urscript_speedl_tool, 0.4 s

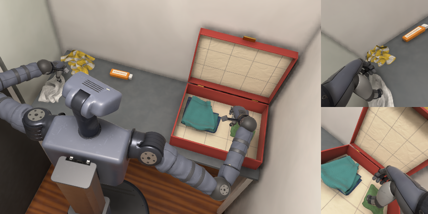R 453 1297 796, -6 99 16, 15 -15 98, 47, tips 15 16 124, 21 78 125, 4 78 125, -12 78 121, -27 80 110. L -456 1342 1062, 0 100 0, -13 0 -99, 51, tips 15 -14 124, 21 -80 125, 4 -80 125, -13 -81 122, -28 -83 109. Base. Camera 1484, 6 83 55, 100 -7 0

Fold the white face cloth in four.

speedl(in_tool([0.206, 0.043, -0.008, 0.07, 0.28, -0.02]), a=5) # right
rq_move(130) # right
set_thumb([0.000, 0.000, 0.000]) # right
set_index([0.000, 0.000, 0.000]) # right
set_middle([0.000, 0.000, 0.000]) # right
set_ring([0.000, 0.000, 0.000]) # right
set_little([0.000, 0.000, 0.000]) # right
speedl(in_tool([-0.019, 0.049, 0.046, 0.00, -0.02, -0.21]), a=5) # left
rq_move(118) # left
set_thumb([0.000, 0.000, 0.000]) # left
set_index([0.000, 0.000, 0.000]) # left
set_middle([0.000, 0.000, 0.000]) # left
set_ring([0.000, 0.000, 0.000]) # left
set_little([0.000, 0.000, 0.000]) # left
set_base([0.000, 0.000, 0.000])
